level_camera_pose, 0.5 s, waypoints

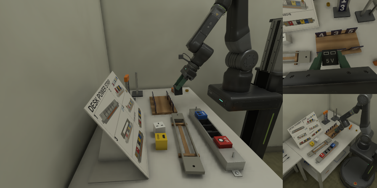R 194 273 775, -57 82 5, 5 -3 100, 44. Base. Camera 418, -2 37 93, 100 6 0
R548568444443582505505497600044 B500500500

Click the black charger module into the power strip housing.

R561568397437578500498499600030
